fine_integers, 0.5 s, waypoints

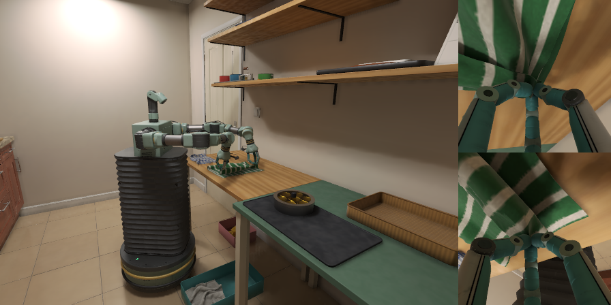R 479 7 52, -19 28 -94, -65 -75 -9, 3, tips 0 -13 142, 7 -1 145, -7 -2 145. L 721 160 51, 27 -2 -96, 16 99 2, 3, tips 0 6 146, 10 -6 141, -6 -8 146. Base. Camera 632 -1552 546, -6 97 -24, 100 7 1
47892,724,5204,-27368,9922,4123,266,0,-1335,14229,689,-108,14535,-747,-169,14496,72099,16010,5091,2379,28527,24,257,0,575,14577,990,-612,14126,-640,-828,14636,0,0,0

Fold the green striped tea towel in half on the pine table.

47877,715,5263,-27334,9910,4209,1654,0,-54,13540,-2206,-1298,12317,2042,-1146,12313,72100,16054,5060,2376,28521,28,1524,0,-1583,13076,-613,344,13052,2105,1227,12237,-6,1,0
